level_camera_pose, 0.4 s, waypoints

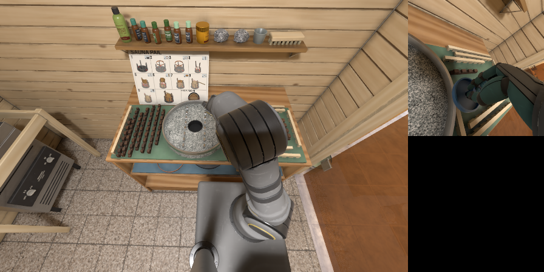R 122 587 441, 1 100 1, 81 -1 58, 1, tips 13 33 104, 20 46 105, 5 46 105. Base. Head 2 58. Camera 719, 0 85 53, 100 0 0
R530647360501600501581499558001t500500500i500500500m500500500 B500500500 E500500

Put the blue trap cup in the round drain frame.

R496647367501600500581499558000t500510497i499493498m500494497
